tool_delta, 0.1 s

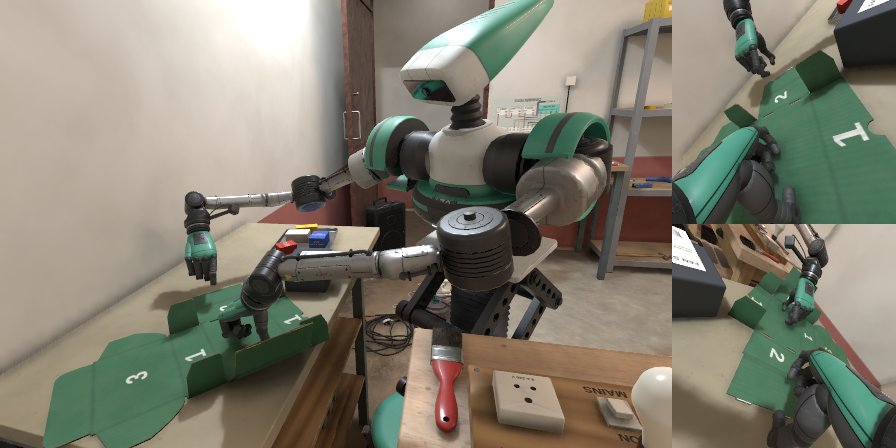R -348 422 861, 2 100 -6, 36 -7 -93, 30, tips 16 16 107, 16 78 107, 6 43 75, -10 40 66, -21 39 60. L -200 457 641, 0 100 0, 77 0 -64, 29, tips 16 -16 107, 16 -77 107, 6 -44 74, -10 -40 66, -21 -39 60. Base. Camera 456, -2 31 95, 100 6 0

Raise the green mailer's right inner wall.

R499499513500500500501t500500500i500500500m500500500r500500500l500500500 L500501511500501500502t500501500i500499500m500500500r500500500l500500500 B500500500
